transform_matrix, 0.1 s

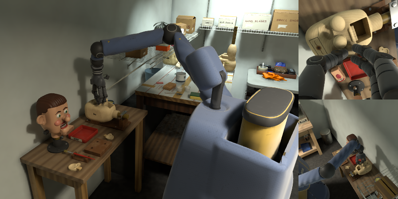R 859 -113 171, 1 0 -100, -99 16 -1, 6, tips 0 -11 177, 15 17 179, -15 17 178. Base. Camera -248 813 813, 55 -73 -41, -79 -61 3
matrix: -0.156 -0.988 0.007 0.859 -0.988 0.156 0.001 -0.113 -0.002 -0.006 -1.000 0.171; gripper: 0.006; thumb: 0.000 -0.011 0.177; index: 0.015 0.017 0.179; middle: -0.015 0.017 0.178
base: 0.000 0.000 0.000

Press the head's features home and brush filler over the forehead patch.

matrix: -0.156 -0.988 0.003 0.857 -0.988 0.156 0.000 -0.113 -0.001 -0.003 -1.000 0.161; gripper: 0.000; thumb: 0.000 0.000 0.172; index: 0.015 0.005 0.175; middle: -0.015 0.005 0.174
